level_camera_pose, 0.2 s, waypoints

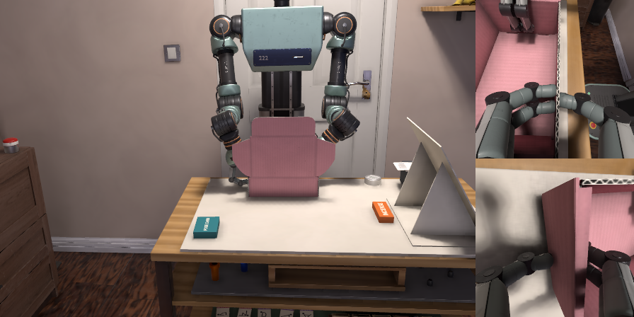R 27 569 1415, 36 93 -4, 93 -36 -10, 5, tips 0 -10 123, 12 12 132, -12 12 132. L 191 539 1470, -69 72 5, 8 1 100, 0, tips 0 11 128, 12 -5 129, -12 -5 129. Base. Camera 592, -1 32 95, 100 3 0
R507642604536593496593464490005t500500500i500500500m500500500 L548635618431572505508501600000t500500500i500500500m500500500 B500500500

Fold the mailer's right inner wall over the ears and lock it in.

R507644604527596497596473489001t500512491i500490495m500488494 L548636618431572506508500600000t500488493i500512493m500511492
